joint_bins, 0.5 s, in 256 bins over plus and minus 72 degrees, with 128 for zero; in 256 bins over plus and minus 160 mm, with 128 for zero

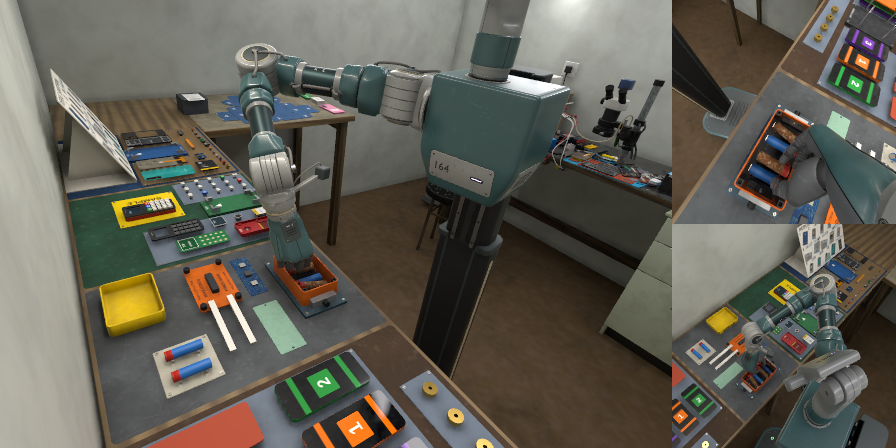R joints 96 65 -120 125 -88 65 164, 320 -206 67, -32 -42 -85, 16 86 -49, 11, tips 15 28 125, 15 65 126, 6 44 75, -10 40 66, -21 39 59. Torso joints 744. Base. Camera 792 326 591, -64 -57 -52, -70 71 8

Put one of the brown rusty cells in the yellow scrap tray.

122 125 127 124 124 123 128 31 128 128 128 128 128 128 128 128 128 128 128 128 128 128 128 128 128 128 128
